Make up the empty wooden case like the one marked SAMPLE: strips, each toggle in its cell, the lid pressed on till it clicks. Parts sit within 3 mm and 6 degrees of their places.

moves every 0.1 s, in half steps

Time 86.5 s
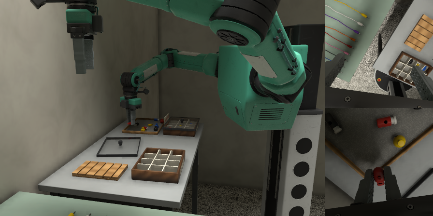C513 R462588567499600500571500429017e511513645 L454510410501600500491500600110e534481372

R534478416500526500500e461482461
R542484397500530500500e446480442
R547486387500532500500e441482431
R549490385498534500500
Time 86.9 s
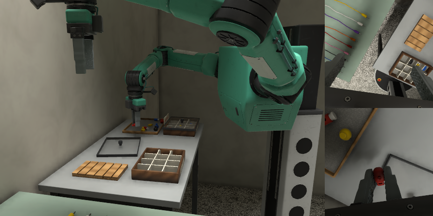C513 R471585546499600500553501415017e501509633 L454510410501600500491500600110e534482372

R549492383498534500500
R549496383498534500500
R547498385500534500500e443492397
R547498385498536500500e450490392
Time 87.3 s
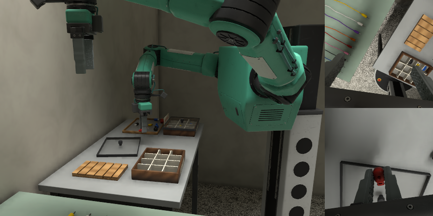C513 R481584521500600501530501405017e488508614 L454510410501600500491500600110e534482372

R549498383498536500500e456492390
R549502385498534500500e462500385
R547502385498534500500e471500381
R547504385498534500500e477506382
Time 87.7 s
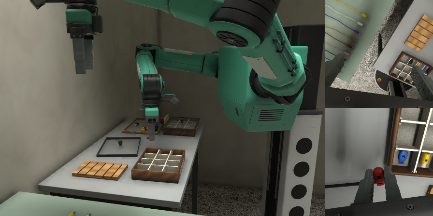C513 R491584496500600500505500400017e480506589 L454510410501600500491500600110e534482372

R548506389500532500500e485508379
R544510401500530500500
R536512416498526500500
R525514440498518500500
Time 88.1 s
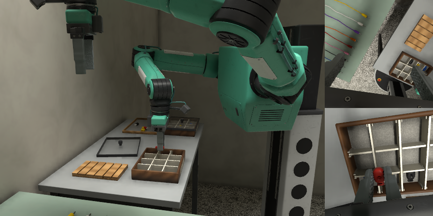C513 R499586476501600501484501401017e478508566 L454510410501600501491500600110e534482372

R517514461498512500500
R509510483
R504504496
hold
hold
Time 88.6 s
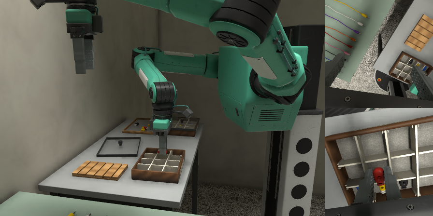C513 R501588473501600500480500402017e478510560 L454510410501600500491500600110e534482372

hold
hold
R502500504
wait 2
R500500502
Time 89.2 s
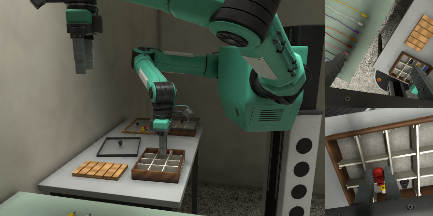C513 R501588473501600500481500402017e478510560 L454510410501600501491500600110e534482372

hold
R502500502
R502504502
R500514502
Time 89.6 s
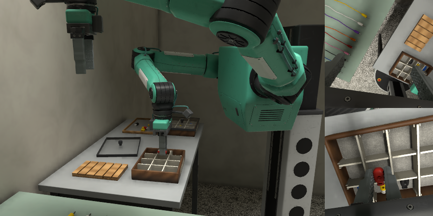C513 R500589473501600500480500402017e478510561 L454510410501600501491500600110e534482372

R500524502
R502532502
R502534502
R502532502
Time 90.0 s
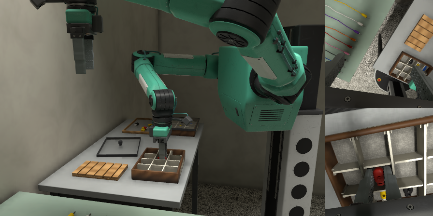C513 R500596473501600500480500402017e478514560 L454510410501600501491500600110e534482372

R502522502
R502514502
R502508502
hold
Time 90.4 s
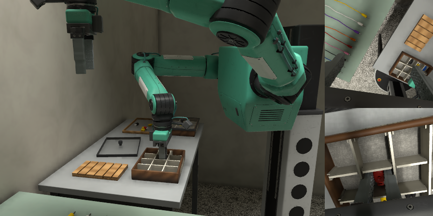C513 R500598473501600500480500402017e478516560 L454510410501600501491500600110e534482372

R502500500500500500510
R502500500500500500503
hold
hold
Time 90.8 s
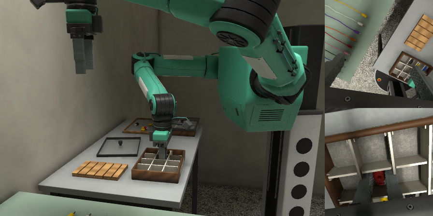C513 R500598473501600500480500402020e478516559 L454510410501600501491500600110e534482372

R502492502
R502478502
R502464502
R502454502
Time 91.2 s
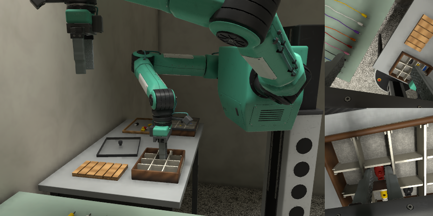C513 R500593473501600500481500402020e478514560 L454510410501600501491500600110e534482372

R497456512500506502500
R494466532500516500500
R486476559500530500500e499478562
R480484585500546500500e501478588
